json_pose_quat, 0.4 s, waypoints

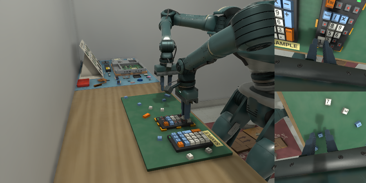R 371 -195 104, 1 0 -100, 100 -1 1, 25. L 366 20 63, -5 0 -100, -1 -100 0, 15. Base. Camera 709 652 447, -20 -91 -37, -97 23 -3
{"right": {"position": [0.371, -0.195, 0.104], "rotation": [0.001, 0.711, 0.704, 0.003], "gripper": 0.025}, "left": {"position": [0.366, 0.020, 0.063], "rotation": [0.000, -1.000, 0.007, 0.025], "gripper": 0.015}, "base": [0.000, 0.000, 0.000]}

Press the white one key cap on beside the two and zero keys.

{"left": {"position": [0.365, 0.019, 0.058], "rotation": [0.000, -1.000, 0.008, 0.026], "gripper": 0.011}}
